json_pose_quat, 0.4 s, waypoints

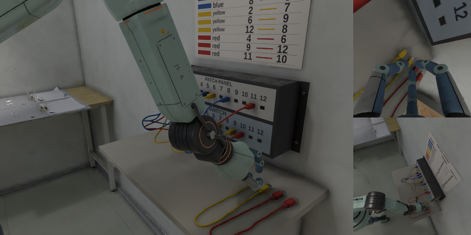R 609 -192 55, 76 -4 -65, 29 -87 39, 17, tips 0 -17 147, 14 8 146, -14 8 146. Base. Camera 126 -531 414, 55 76 -34, 80 -59 -3
{"arm": {"position": [0.609, -0.192, 0.055], "rotation": [0.123, 0.881, 0.219, 0.401], "gripper": 0.017, "thumb": [0.000, -0.017, 0.147], "index": [0.014, 0.008, 0.146], "middle": [-0.014, 0.008, 0.146]}, "base": [0.000, 0.000, 0.000]}

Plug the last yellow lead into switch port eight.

{"arm": {"position": [0.600, -0.167, 0.052], "rotation": [0.107, 0.884, 0.233, 0.390], "gripper": 0.020, "thumb": [0.000, -0.018, 0.146], "index": [0.016, 0.010, 0.146], "middle": [-0.016, 0.010, 0.146]}}
